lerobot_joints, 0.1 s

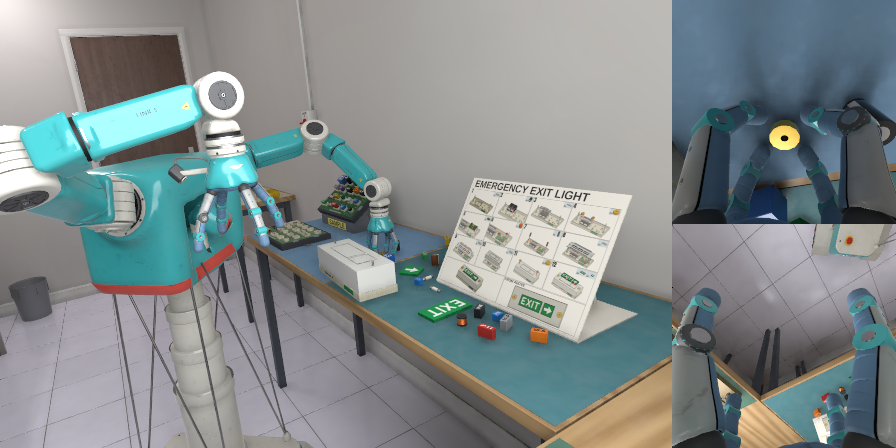R joints 96 95 -69 111 114 -101 -11, 383 -395 311, 0 1 -100, 64 77 1, 126, tips 0 -73 123, 72 0 123, 0 72 123, -72 0 123. L joints 95 58 -122 83 -66 50 101, 516 361 14, -1 0 -100, 33 94 0, 42, tips 0 28 123, 28 0 123, 0 -28 123, -28 0 123. Torso joints 377. Base. Camera 690 -1047 486, -22 95 -25, 97 19 -11
{"right_j1.pos": 95.8, "right_j2.pos": 94.8, "right_j3.pos": -69.1, "right_j4.pos": 110.6, "right_j5.pos": 113.8, "right_j6.pos": -100.9, "right_j7.pos": -10.6, "right_grip.pos": 100, "right_thumb_x.pos": 0.0, "right_thumb_y.pos": -72.6, "right_thumb_z.pos": 123.2, "right_index_x.pos": 72.4, "right_index_y.pos": 0.0, "right_index_z.pos": 123.3, "right_middle_x.pos": 0.0, "right_middle_y.pos": 72.4, "right_middle_z.pos": 123.3, "right_ring_x.pos": -72.4, "right_ring_y.pos": 0.0, "right_ring_z.pos": 123.3, "left_j1.pos": 95.4, "left_j2.pos": 58.3, "left_j3.pos": -122.4, "left_j4.pos": 82.6, "left_j5.pos": -65.9, "left_j6.pos": 50.4, "left_j7.pos": 100.5, "left_grip.pos": 33, "left_thumb_x.pos": 0.0, "left_thumb_y.pos": 27.9, "left_thumb_z.pos": 122.9, "left_index_x.pos": 27.6, "left_index_y.pos": 0.0, "left_index_z.pos": 123.0, "left_middle_x.pos": 0.0, "left_middle_y.pos": -27.5, "left_middle_z.pos": 123.1, "left_ring_x.pos": -27.5, "left_ring_y.pos": 0.0, "left_ring_z.pos": 123.1, "t1.pos": 377.2, "forward.pos": 0.0, "left.pos": 0.0, "turn_left.pos": 0.0}

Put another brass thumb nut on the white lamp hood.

{"right_j1.pos": 95.8, "right_j2.pos": 94.8, "right_j3.pos": -69.1, "right_j4.pos": 110.6, "right_j5.pos": 113.8, "right_j6.pos": -100.9, "right_j7.pos": -10.5, "right_grip.pos": 100, "right_thumb_x.pos": 0.0, "right_thumb_y.pos": -72.5, "right_thumb_z.pos": 123.2, "right_index_x.pos": 72.3, "right_index_y.pos": 0.0, "right_index_z.pos": 123.3, "right_middle_x.pos": 0.0, "right_middle_y.pos": 72.3, "right_middle_z.pos": 123.3, "right_ring_x.pos": -72.3, "right_ring_y.pos": 0.0, "right_ring_z.pos": 123.3, "left_j1.pos": 95.4, "left_j2.pos": 58.3, "left_j3.pos": -122.4, "left_j4.pos": 82.6, "left_j5.pos": -65.9, "left_j6.pos": 50.5, "left_j7.pos": 100.5, "left_grip.pos": 27, "left_thumb_x.pos": 0.0, "left_thumb_y.pos": 23.9, "left_thumb_z.pos": 122.9, "left_index_x.pos": 22.6, "left_index_y.pos": 0.0, "left_index_z.pos": 123.0, "left_middle_x.pos": 0.0, "left_middle_y.pos": -22.5, "left_middle_z.pos": 123.1, "left_ring_x.pos": -22.5, "left_ring_y.pos": 0.0, "left_ring_z.pos": 123.1, "t1.pos": 377.2, "forward.pos": -0.2, "left.pos": 0.0, "turn_left.pos": 0.0}
